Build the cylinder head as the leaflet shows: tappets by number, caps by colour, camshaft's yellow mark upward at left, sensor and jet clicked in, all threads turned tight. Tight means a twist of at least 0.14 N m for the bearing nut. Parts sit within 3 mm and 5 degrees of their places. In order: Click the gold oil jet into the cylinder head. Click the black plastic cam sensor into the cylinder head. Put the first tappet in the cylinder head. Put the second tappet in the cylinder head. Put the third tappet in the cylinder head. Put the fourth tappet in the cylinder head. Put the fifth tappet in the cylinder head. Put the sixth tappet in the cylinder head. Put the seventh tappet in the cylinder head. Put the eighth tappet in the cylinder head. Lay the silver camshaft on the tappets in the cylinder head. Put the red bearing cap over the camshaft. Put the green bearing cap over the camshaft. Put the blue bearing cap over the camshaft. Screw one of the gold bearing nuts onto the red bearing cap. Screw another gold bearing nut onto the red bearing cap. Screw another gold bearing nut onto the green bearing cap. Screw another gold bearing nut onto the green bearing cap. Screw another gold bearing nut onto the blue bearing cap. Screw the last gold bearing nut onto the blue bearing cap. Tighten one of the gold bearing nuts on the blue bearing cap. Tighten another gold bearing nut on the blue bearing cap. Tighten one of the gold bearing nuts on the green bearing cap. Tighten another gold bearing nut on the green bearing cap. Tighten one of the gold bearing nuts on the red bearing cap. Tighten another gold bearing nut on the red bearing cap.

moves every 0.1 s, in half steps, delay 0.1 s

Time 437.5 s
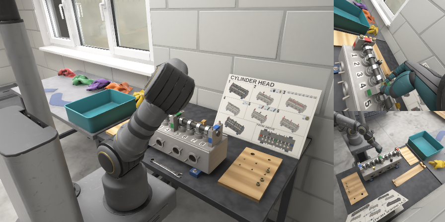C526 R500606474500600500524500597004t515526604i514547606m506538553e500545370

hold
R502500500
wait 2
R504500500
R506502500
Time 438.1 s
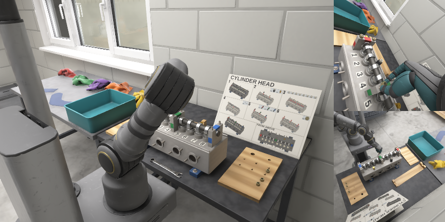C526 R501606474500600500524500597004t515526604i514547606m506538552e500545371

R508504499
R506504500
R504506502
R502508500
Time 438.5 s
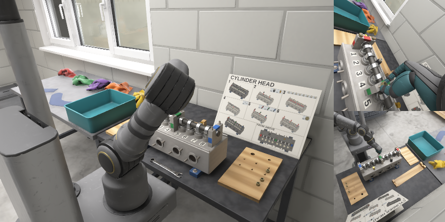C526 R502607474500600500524500597004t515526604i514547606m506538552e500545371

R502510500
R502510500
R502508500t500511497
R500508500
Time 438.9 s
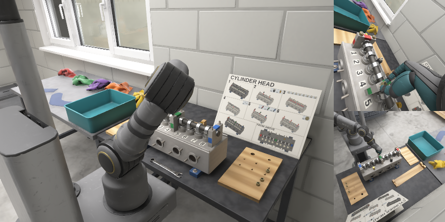C526 R502609474500600500524500597004t515526604i514547606m506538552e499544371

R500506500
R502506500
R502506500
hold
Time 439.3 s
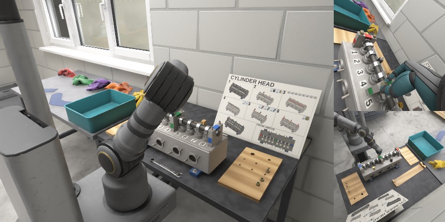C526 R502610474500600500524500597004t514526604i514547606m506538552e499544372

R502504500
R502500500
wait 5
R500500500500498500500t500506499i500493498
Rt500501500i500499500
Rt500499500i500501500
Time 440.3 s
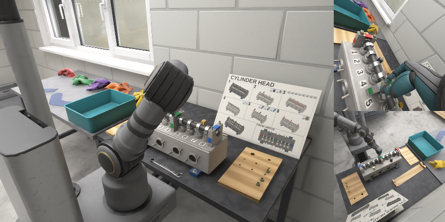C526 R502610474500600500524500597004t514526605i514547606m506538552e499544372

Rt500498500i500501500
Rt500498500i500502500
R500500502t500497500i500502500
R497496512t500493500i500510499m500500502
R494494523t499495500i499509499m500498504
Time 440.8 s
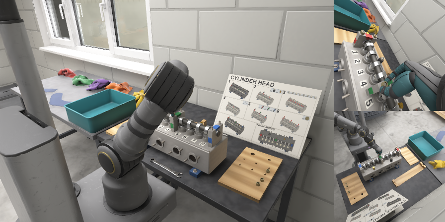C526 R501610474500600500523500597011t514522605i514552606m506538553e499544372

R494496525t499499500i499506499m500499507
R495498520m500499506
R501498516t500505499m500500505
R505500516t500507499m500500502
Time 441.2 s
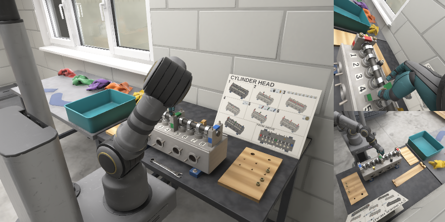C526 R500609478500600500523500597020t513515605i513558605m506537560e499543376

R511500515t500509499m499500502
R515500513t498510499
R519500507t496510498
R520500501t494508498m500500501
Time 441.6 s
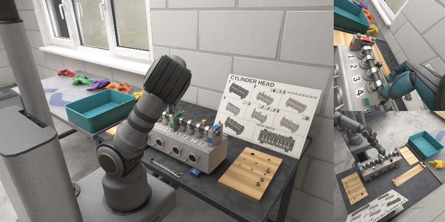C526 R501609480500600500524500597012t518523604i513558605m505537562e499542378

R518500497t493504499
R510500495t495500500
R504500496t499496501
R504500494t501495501
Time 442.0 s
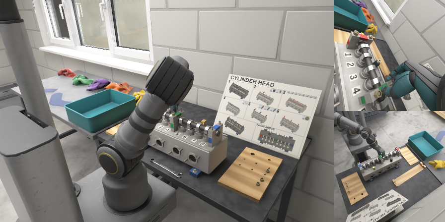C526 R504610480500600500524500597009t511526603i513558605m505536562e500543378

Rt502495501
R504498494t502494501
R501500490t501492501
R501500484500498500500
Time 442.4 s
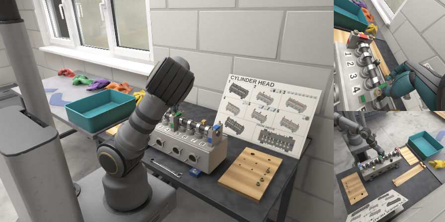C526 R504610479500600500523500597008t512526603i513558605m505536562e500543377

R497500482t501490502
R491500485t502488502
R485500491t503489502
R484500497t504491501
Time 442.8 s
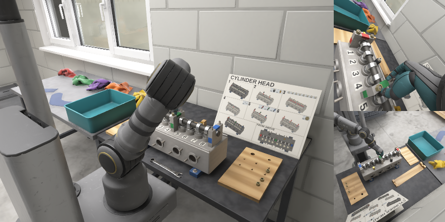C526 R503610476500600500523500597017t510518605i513558605m505536562e500544374

R484500503
R488500507t503500500
R491500509t500505500
R495500510t499506500
